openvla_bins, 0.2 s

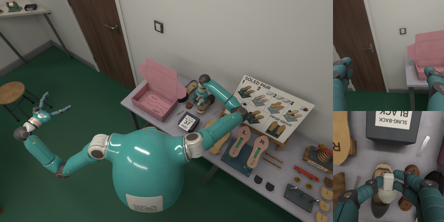R 240 -58 1315, 0 59 81, -89 -37 27, 14, tips 0 -16 146, 12 16 147, -12 14 147. L -621 -56 1023, 42 -73 55, 88 46 -5, 126, tips 0 75 145, 12 -74 147, -12 -74 147. Base. Camera 1213, -2 -54 -84

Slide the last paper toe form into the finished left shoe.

129 128 129 128 128 128 0 128 128 128 128 127 127 128 129 128 128 128 128 128 128 128 255 128 128 128 128 128 128 128 128 128 128 128 128
